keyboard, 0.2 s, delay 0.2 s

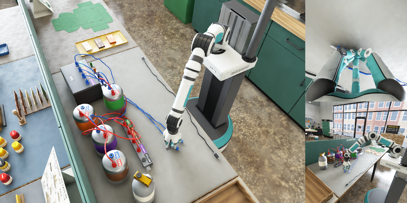R 109 1268 701, 0 100 0, -31 0 95, 8, tips 0 -10 145, 5 -2 142, 9 8 145, -8 10 145, -13 -3 145. Base. Camera 1285, 0 78 63, 100 0 0

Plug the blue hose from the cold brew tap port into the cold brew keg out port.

> a1 r27 s1 k3 q5 j2 x8 thumb 0 -6 4 index 7 -2 6 middle 5 7 7 ring -5 6 7 little -7 -3 6
